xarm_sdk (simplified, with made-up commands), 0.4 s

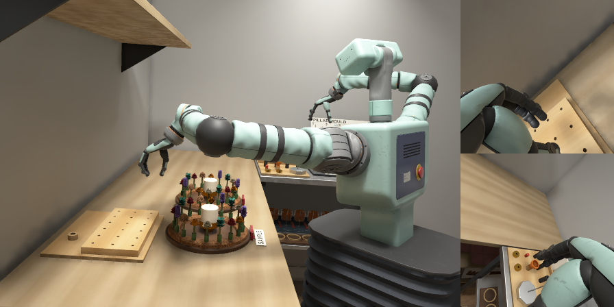R 456 -363 310, 0 0 -100, 100 0 0, 81, tips 13 -10 103, 18 89 104, 3 90 105. L 540 439 159, 0 0 -100, -63 -78 0, 29, tips 13 -18 105, 20 -60 106, 5 -60 105. Base. Camera -383 1085 454, 67 -71 -20, -72 -69 7
right.set_servo_cartesian([456.3, -362.7, 310.1, -179.9, -0.1, 89.9])
right.set_gripper_position(850)
right.move_thumb(12.6, -10.3, 103.3)
right.move_index(17.8, 89.0, 104.3)
right.move_middle(3.4, 89.6, 105.3)
left.set_servo_cartesian([539.6, 438.7, 158.6, -179.9, 0.0, -38.7])
left.set_gripper_position(311)
left.move_thumb(12.9, -18.1, 104.5)
left.move_index(19.7, -60.0, 105.6)
left.move_middle(5.0, -60.4, 105.2)
base.move(0.0, 0.0, 0.0)

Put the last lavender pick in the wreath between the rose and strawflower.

right.set_servo_cartesian([456.3, -362.8, 310.1, -180.0, -0.1, 89.9])
left.set_servo_cartesian([539.6, 436.5, 159.0, -179.7, 0.0, -38.8])
left.set_gripper_position(314)
left.move_thumb(13.1, -18.2, 104.5)
left.move_index(19.7, -59.9, 105.6)
left.move_middle(4.9, -60.5, 105.2)
base.move(0.0, 0.1, 0.0)
